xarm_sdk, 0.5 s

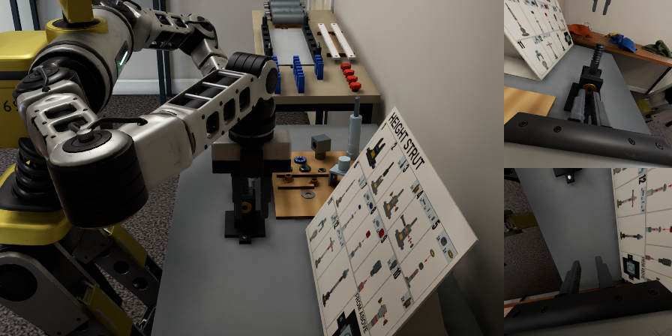R 329 -255 191, 0 0 -100, 100 -1 0, 28. L 324 43 53, -1 -96 -27, -100 1 1, 12. Base. Camera 308 -1038 669, 3 89 -46, 100 -3 0
right.set_servo_cartesian([329.5, -254.6, 190.6, 179.9, -0.1, 89.6])
right.set_gripper_position(213)
left.set_servo_cartesian([323.5, 43.1, 53.2, 178.9, -74.1, -89.3])
left.set_gripper_position(94)
base.move(0.0, 0.0, 0.0)

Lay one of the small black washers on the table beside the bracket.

left.set_servo_cartesian([323.4, 32.5, 53.2, 178.9, -74.1, -89.3])
base.move(0.0, 0.1, 0.0)
